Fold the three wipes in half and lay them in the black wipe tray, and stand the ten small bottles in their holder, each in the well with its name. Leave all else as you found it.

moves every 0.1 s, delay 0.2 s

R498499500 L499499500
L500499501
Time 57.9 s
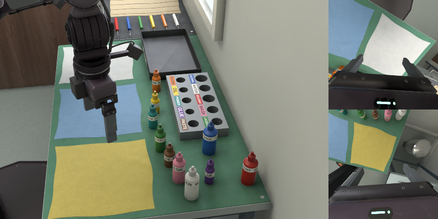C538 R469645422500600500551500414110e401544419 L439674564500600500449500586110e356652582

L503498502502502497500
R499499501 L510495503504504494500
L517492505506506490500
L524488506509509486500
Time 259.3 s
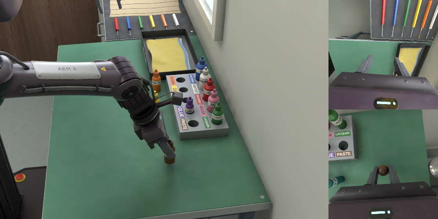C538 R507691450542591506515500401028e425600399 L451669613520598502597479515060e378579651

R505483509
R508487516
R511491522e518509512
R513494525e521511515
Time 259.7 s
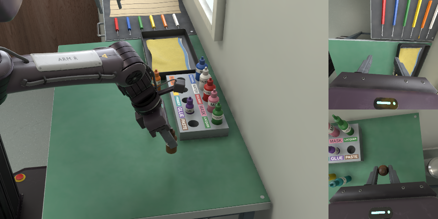C538 R509683454542591506515500401028e428600400 L451669613520598502597479515060e378579651

R515497525e522513518
R514499526
R513499525
R512499523
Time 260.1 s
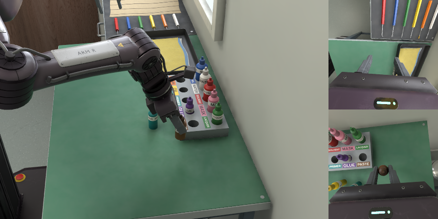C538 R515682464541591506515500401028e434603405 L451669613520598502597479515060e378579651

R511499521
R510499520
R508499518
R506500516
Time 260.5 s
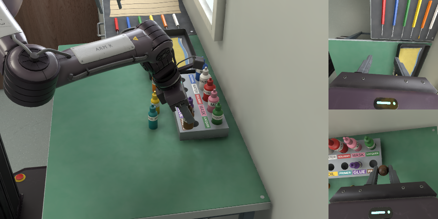C538 R520682474542591506515500401028e442608413 L451669613520598502597479515060e378579651

R504503512
R502506509
R501508506
R500507505500500500500
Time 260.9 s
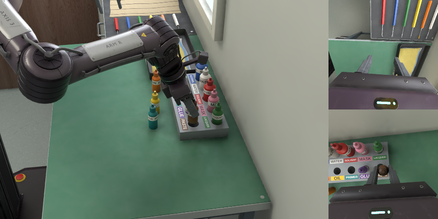C538 R523683481542591506515500401028e446611418 L451669613520598502597479515060e378579651

R500505503
R500503502
hold
hold
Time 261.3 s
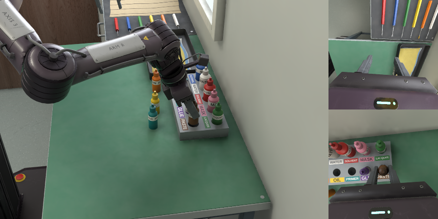C538 R524686483541591506515499401028e447612421 L451669613520598502597479515060e378579651

hold
R499500499
R499501500
R499502500
R499502500
R499502499
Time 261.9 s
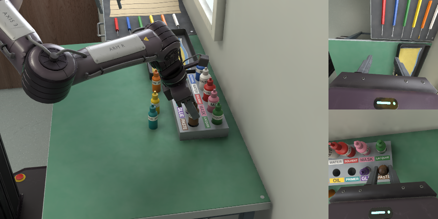C538 R524687484541591506515499401028e447613421 L451669613520598502597479515060e378579651

R499503499
R499504499
R499505500
R499505500
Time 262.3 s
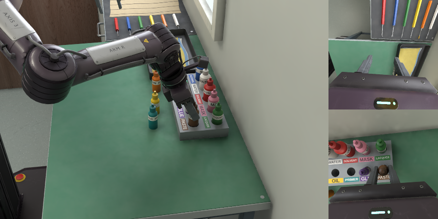C538 R524688484541591506515499401028e447613421 L451669613520598502597479515060e378579651

R499504499
R499504499
R499505499
R499505500
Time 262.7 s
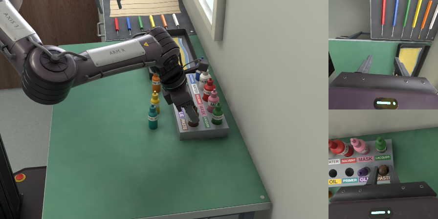C538 R524691484541591506515499401028e447614422 L451669613520598502597479515060e378579651

R499504499
R499504499
R499504499
R499503500
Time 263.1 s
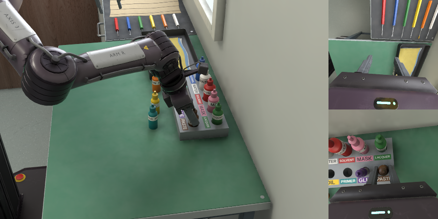C538 R524693484541591506515499401028e446615422 L451669613520598502597479515060e378579651

R499499499
hold
hold
hold
